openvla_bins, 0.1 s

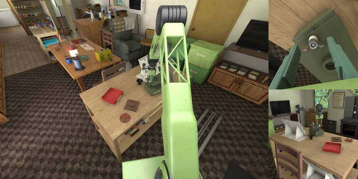R 168 -107 1149, 0 73 69, -11 -68 72, 54. Base. Head -8 43. Camera 892, 0 -73 -68

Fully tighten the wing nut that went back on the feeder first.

128 128 128 128 128 128 132 128 128 128 128 128
